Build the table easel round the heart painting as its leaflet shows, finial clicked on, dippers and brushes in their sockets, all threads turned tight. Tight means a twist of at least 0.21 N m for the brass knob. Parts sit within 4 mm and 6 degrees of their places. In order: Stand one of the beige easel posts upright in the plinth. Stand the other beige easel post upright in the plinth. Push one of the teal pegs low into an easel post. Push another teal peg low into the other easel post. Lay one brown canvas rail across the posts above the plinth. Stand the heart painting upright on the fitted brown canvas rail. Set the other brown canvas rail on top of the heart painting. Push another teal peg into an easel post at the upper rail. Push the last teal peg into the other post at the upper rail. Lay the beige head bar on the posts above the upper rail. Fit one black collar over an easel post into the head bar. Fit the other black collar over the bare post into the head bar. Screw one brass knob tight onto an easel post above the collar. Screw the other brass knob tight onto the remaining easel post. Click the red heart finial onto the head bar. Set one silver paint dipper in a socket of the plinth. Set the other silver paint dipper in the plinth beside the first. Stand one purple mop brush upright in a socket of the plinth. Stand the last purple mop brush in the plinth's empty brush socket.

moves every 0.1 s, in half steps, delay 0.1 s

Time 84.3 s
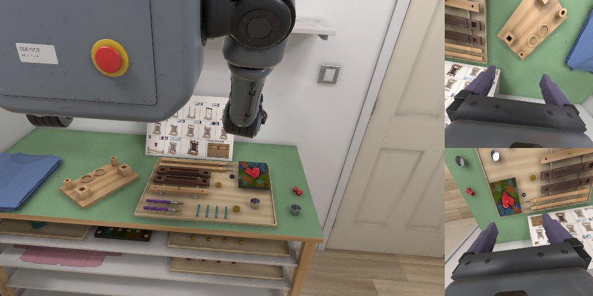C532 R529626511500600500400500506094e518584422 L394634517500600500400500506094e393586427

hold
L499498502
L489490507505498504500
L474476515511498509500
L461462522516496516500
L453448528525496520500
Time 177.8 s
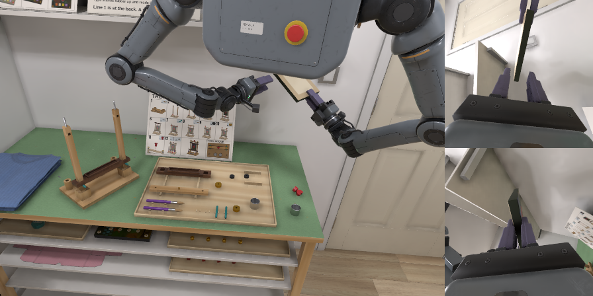C532 R589603524444450566477586546016e647582420 L549593520577490562475586544037e426575487

B493511522
B490516531
B487521539
B484524547
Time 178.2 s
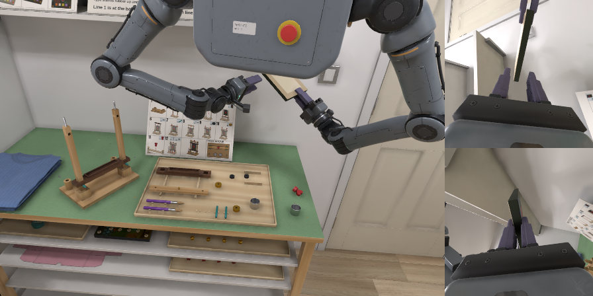C532 R576603527439450561474586544016e643582426 L536593520572490568472586542037e417575479

B482527554
B480530561
B478533566
B476536571
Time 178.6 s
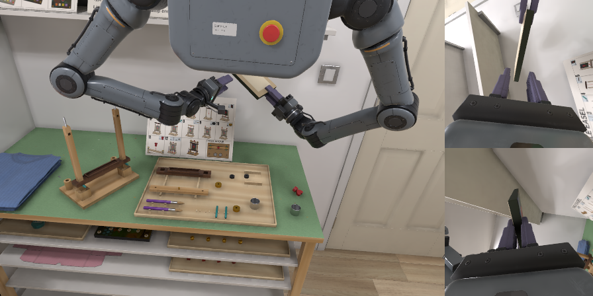C532 R544603529429450550466586539016e629582441 L506593515559490580465586537037e398575456

B474537574
B473538576
B473539578
B472540579
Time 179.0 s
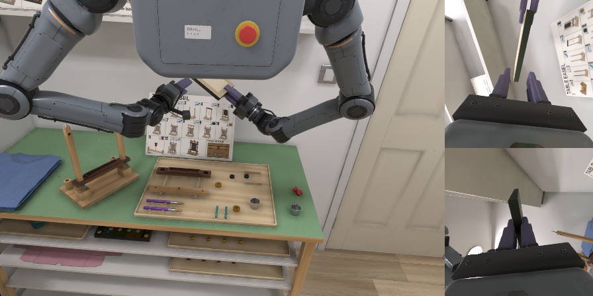C532 R502603523420450532458586530016e606582457 L469593501539491591457586527037e378575419

B472539579
B473538577
B475537574
B476535570
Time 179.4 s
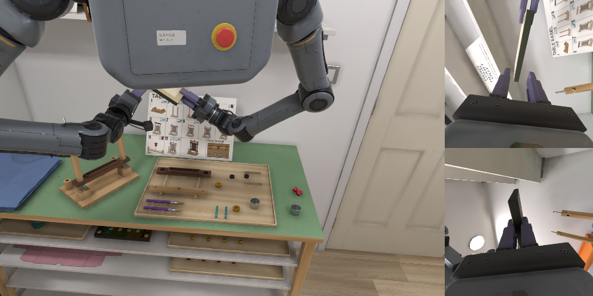C532 R462603507414450511452586519016e578582467 L435593477516491598452586516037e366575375

B477533566
B479530561
B482527554
B485524547
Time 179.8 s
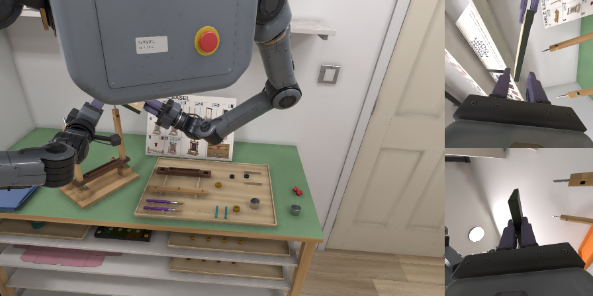C532 R432603486414450494449586509016e553582471 L412593451496491599450586506037e365575336

B487520539
B490516531
B493511523
B496507514
